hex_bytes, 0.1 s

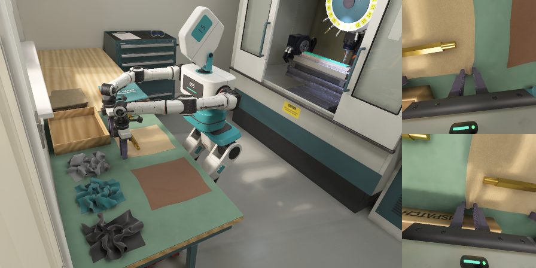R -431 824 1321, 2 100 -2, 51 -3 -86, 24. L -319 824 1123, -2 100 2, 50 3 -87, 24. Base. Camera 837, 4 51 86, 100 -8 0

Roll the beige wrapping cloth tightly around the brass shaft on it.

801812800800800800D438037F380080B8027FFD43800800800
